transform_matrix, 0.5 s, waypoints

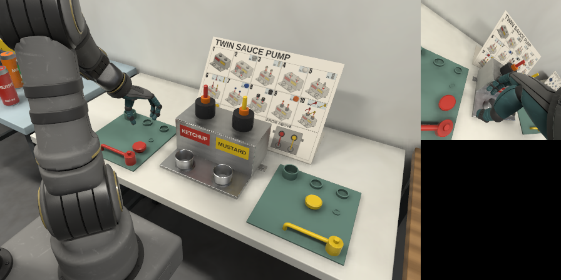R 407 181 143, 1 0 -100, 88 -48 1, 43, tips 12 12 105, 20 67 106, 6 68 106. Base. Camera -136 -322 616, 70 38 -60, 49 -87 2
matrix: 0.476 0.879 0.007 0.407 0.879 -0.476 0.001 0.181 0.005 0.006 -1.000 0.143; gripper: 0.043; thumb: 0.012 0.012 0.105; index: 0.020 0.067 0.106; middle: 0.006 0.068 0.106
base: 0.000 0.000 0.000

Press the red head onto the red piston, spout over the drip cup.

matrix: 0.529 0.849 -0.001 0.368 0.849 -0.529 0.003 0.213 0.002 -0.003 -1.000 0.066; gripper: 0.044; thumb: 0.013 0.011 0.105
